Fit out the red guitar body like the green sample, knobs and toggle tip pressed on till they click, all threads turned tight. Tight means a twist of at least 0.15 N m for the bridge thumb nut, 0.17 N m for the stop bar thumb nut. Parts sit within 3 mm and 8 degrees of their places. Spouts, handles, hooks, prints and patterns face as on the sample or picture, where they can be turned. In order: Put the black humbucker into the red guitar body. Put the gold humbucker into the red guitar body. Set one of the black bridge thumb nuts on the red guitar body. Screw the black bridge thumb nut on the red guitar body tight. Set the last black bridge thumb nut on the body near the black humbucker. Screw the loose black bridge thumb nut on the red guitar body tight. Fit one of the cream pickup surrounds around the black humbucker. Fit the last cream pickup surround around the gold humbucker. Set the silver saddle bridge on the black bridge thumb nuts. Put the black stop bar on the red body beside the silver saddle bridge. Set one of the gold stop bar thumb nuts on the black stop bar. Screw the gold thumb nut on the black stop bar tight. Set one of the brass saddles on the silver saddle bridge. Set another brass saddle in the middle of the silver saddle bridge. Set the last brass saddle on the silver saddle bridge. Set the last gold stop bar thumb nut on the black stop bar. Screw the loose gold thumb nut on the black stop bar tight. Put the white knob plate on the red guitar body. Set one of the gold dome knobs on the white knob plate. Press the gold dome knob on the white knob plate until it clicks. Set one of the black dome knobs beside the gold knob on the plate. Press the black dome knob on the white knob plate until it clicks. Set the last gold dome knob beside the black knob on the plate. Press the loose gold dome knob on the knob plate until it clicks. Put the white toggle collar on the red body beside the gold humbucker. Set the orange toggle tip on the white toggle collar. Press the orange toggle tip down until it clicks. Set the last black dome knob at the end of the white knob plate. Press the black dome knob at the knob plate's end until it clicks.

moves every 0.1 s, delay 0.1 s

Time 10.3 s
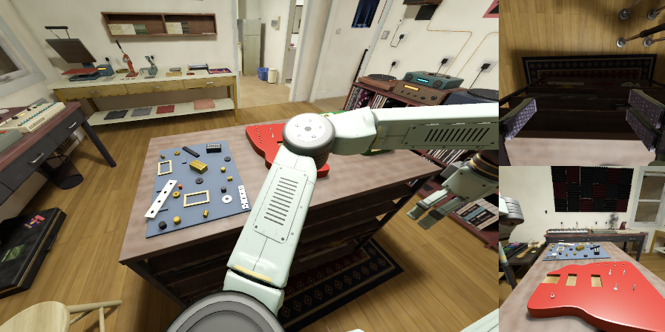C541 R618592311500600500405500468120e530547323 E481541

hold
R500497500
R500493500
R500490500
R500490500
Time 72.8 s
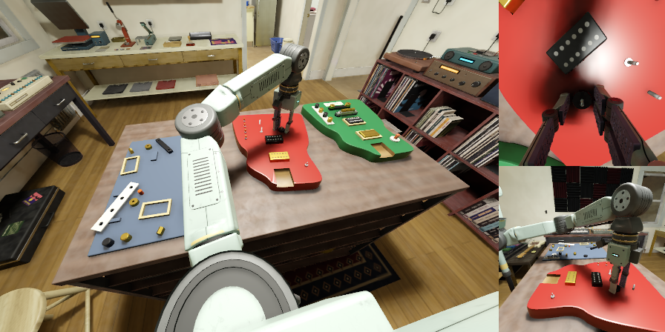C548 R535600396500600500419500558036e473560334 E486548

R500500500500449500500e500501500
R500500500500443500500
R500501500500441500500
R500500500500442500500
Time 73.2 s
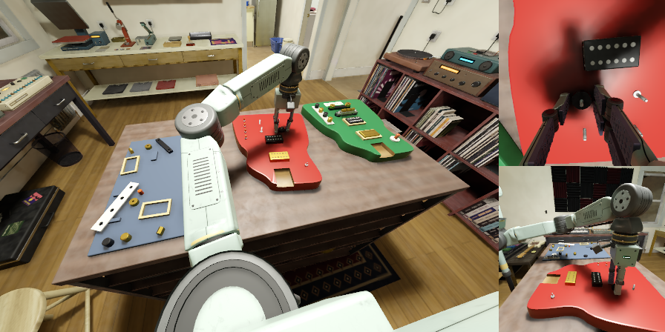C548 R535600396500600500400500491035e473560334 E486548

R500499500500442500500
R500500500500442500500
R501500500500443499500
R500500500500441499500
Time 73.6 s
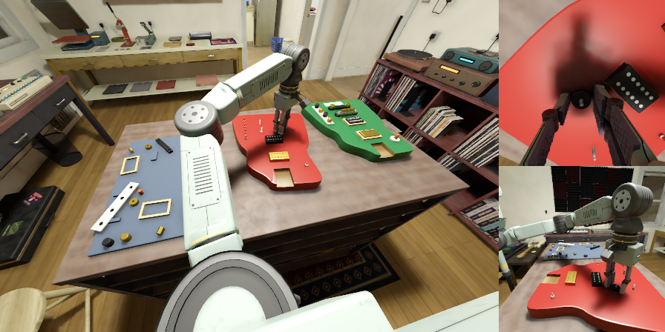C548 R535600396500600500440500420035e473558333 E486548

R500499500500442500500
R500500500500441500500
R500500500500441500500
R500500500500442500500
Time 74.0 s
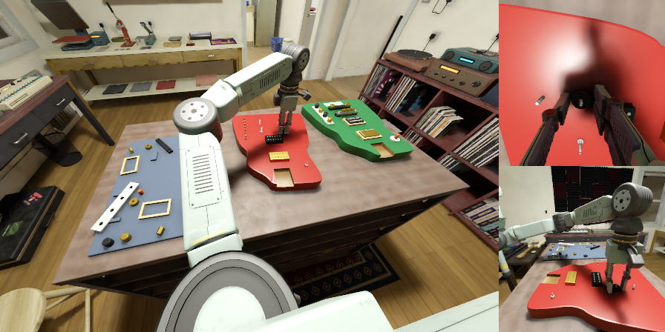C548 R535600396500600500519500402035e473556333 E486548

R500500500500442500500
R500500500500443500500
R500500500500442500500
R500500500500443500500
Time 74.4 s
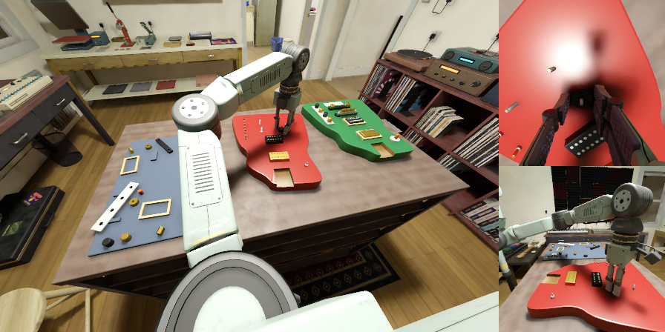C548 R535600396500600500586500448035e473554332 E486548

R500500500500442500500
R500500500500442500500
R500500500500442500500e499497498
R500500500500442500500
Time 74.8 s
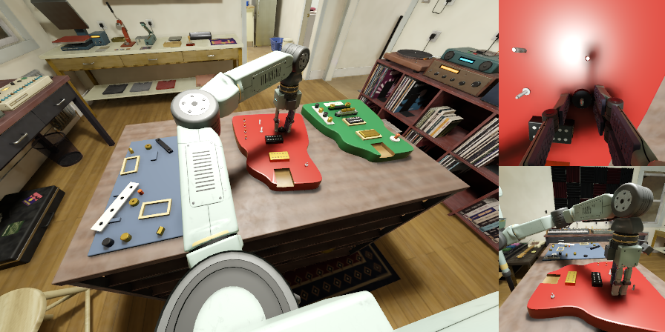C548 R535600396500600500596500528035e473551332 E486548

R500500500500442500500
R500499500500442500500
R500500500500442500500
R500500500500442500500
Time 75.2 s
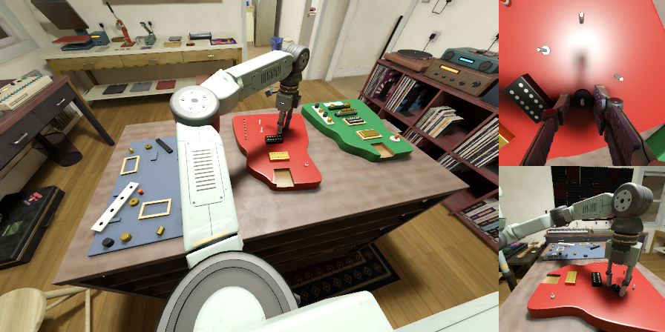C548 R535600396500600500544500590035e473549331 E486548

R500500500500442500500
R500500500500443500500
R500500500500454500500
R500500500500477500500
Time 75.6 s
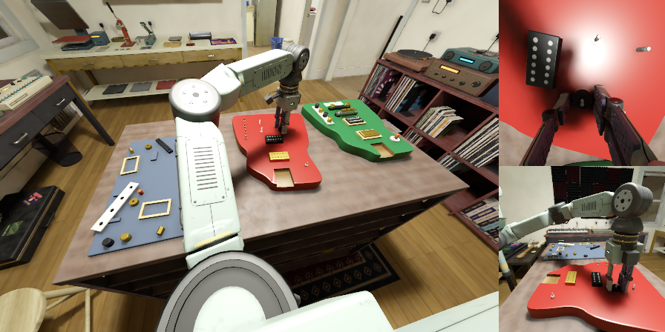C548 R535600396500600500464500593035e474545330 E486548

hold
hold
R500500500500500500464
hold
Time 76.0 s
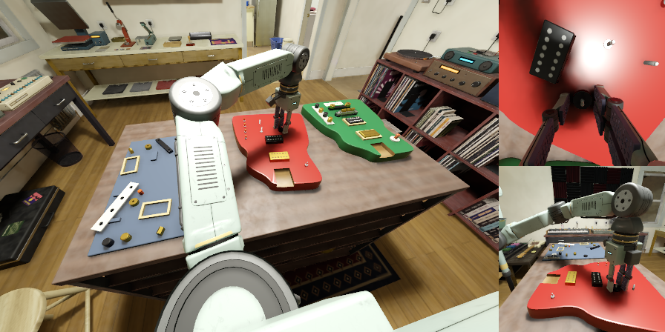C548 R535600396500600500453500589035e474544329 E486548

hold
hold
hold
hold
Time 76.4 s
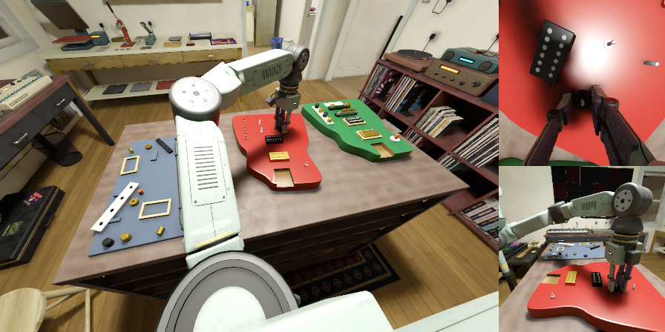C548 R535600396500600500453500588027e474544329 E486548

R500500500500511500500
R500500500500530500500
R500500500500545500500
R500500500500551500500
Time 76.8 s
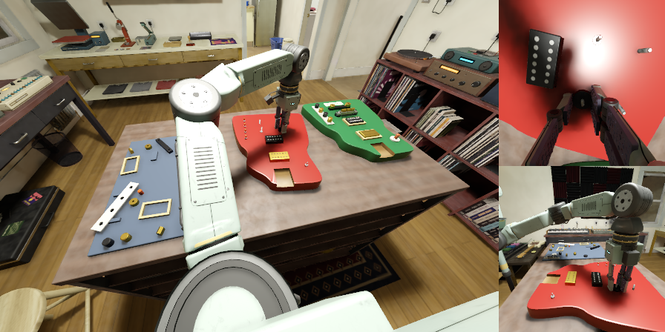C548 R535600396500600500479500598027e474545330 E486548

R500500500500552500500
R501500500500551499500
R501500499500552500500
R500500500500553500500
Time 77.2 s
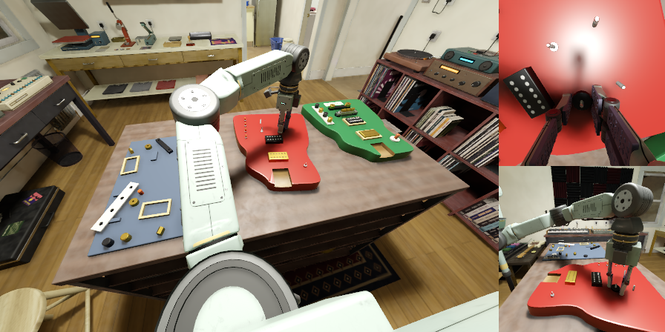C548 R535600396500600499549500587028e473548331 E486548

R499500501500541500500
R500500500500522500500
hold
hold
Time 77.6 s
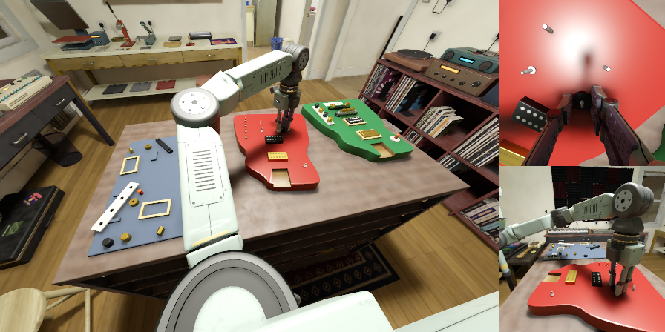C548 R535600396500600500583500556026e473550331 E486548

hold
R499500499500519500500
R499500499500539500500
R499500499500549500500
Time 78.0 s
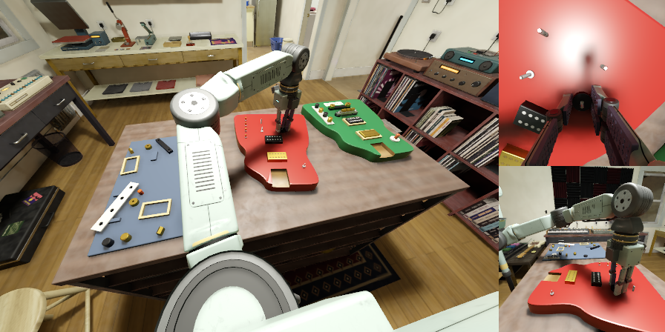C548 R535600396500600500591500542028e473550331 E486548

R499500500500548500500
R499500501500531500500
R499500500500512500500
hold
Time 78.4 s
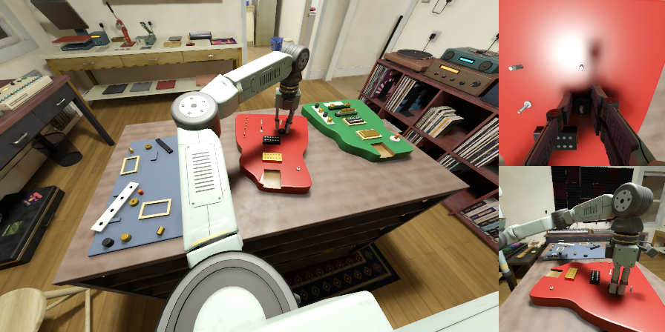C548 R535600396500600500600500490027e473552332 E486548

R499500500
R499500500500503500500
R499500500500518500500
R499500500500532501500
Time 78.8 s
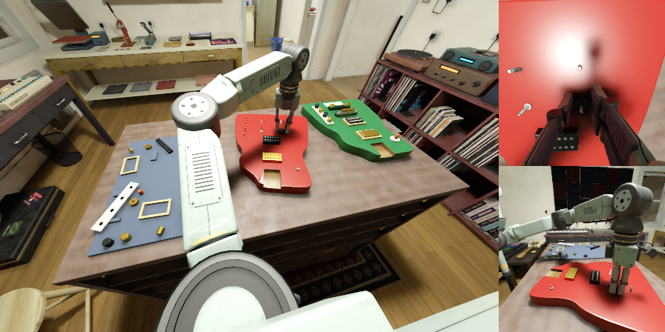C548 R535600396501600500599499486027e473552332 E486548

R499500499500527501500
hold
R499500500
hold
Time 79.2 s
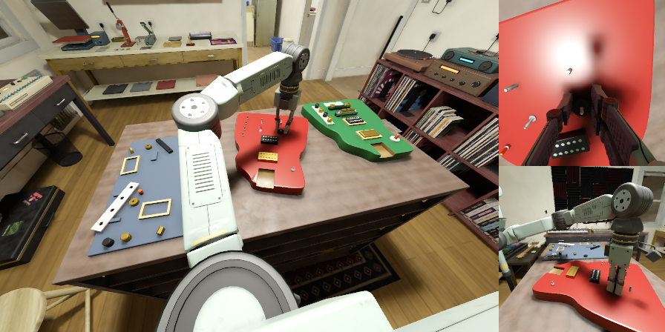C548 R535600396500600500591500458027e473553332 E486548

R499500501500501500510
R499500501500501500508
hold
hold
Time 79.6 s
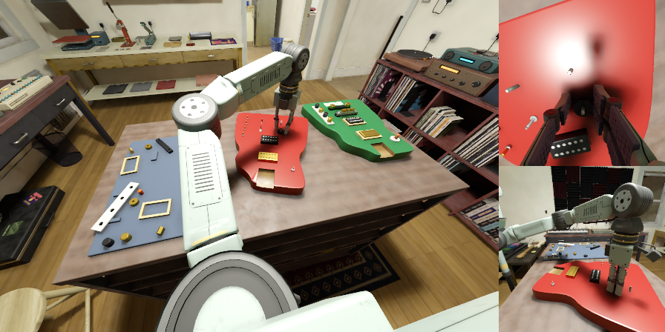C548 R535600396500600500591500457035e473553332 E486548

R500499500
R500495500
R500491500
R501484499
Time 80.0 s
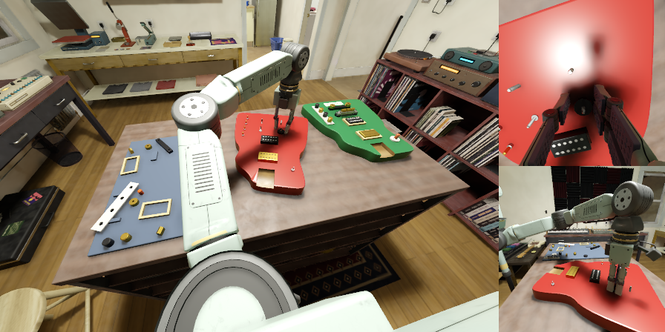C548 R535599396500600500590500457035e473553332 E486548

R499481499500499500500
R492485497500497500500
R483493493500493500503
R469499487500488500500
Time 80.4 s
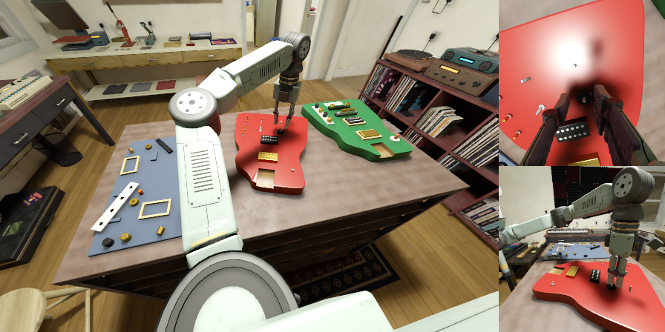C548 R533593395500600500592500460035e473550331 E486548

R457500482500484500500
R450500479500481500500e452498477
R449500479499480500500e454500475
R450500479499480500500
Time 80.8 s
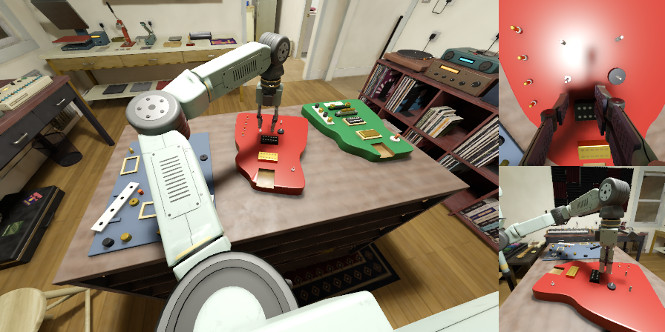C548 R515593388500600501598500482038e457548324 E486548

R449500479499480500500
R449500478499480500500
R450500479499481500500
R450500479499481500500
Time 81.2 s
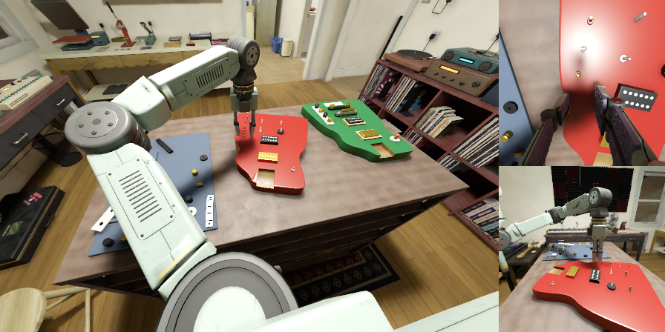C548 R494593379500600500599500511038e440548312 E486548

R449500479500480500500
R449503479500480500500
R450507479499481500500
R453513480499482501500
